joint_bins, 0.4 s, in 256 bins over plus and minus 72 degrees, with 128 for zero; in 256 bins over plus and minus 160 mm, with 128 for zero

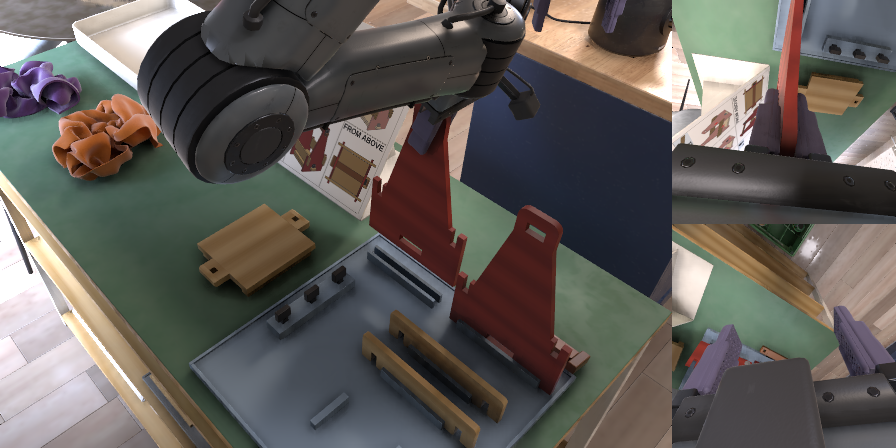R joints 24 -10 -45 81 35 -108 12, 462 59 1182, 0 0 -100, 0 -100 0, 94. L joints -30 44 -32 134 34 -87 62, 238 287 1126, 18 22 -96, -71 70 3, 13. Torso joints 771. Base. Camera -437 374 1628, 71 3 -70, 4 -100 0

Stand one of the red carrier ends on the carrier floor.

128 128 128 128 128 128 128 255 131 124 148 130 133 110 106 1 129 128 128 128
